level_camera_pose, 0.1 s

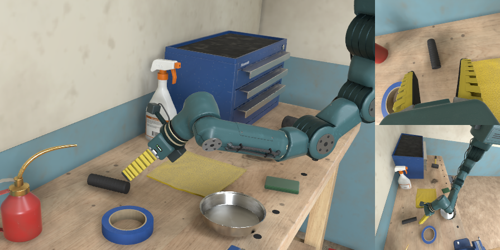R -95 490 960, -62 74 25, 37 0 93, 88. Base. Camera 1386, 2 36 93, 100 -6 0
R476622490438574525537500593088 B500500500

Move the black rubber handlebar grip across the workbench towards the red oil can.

R479618489439575524537500593091
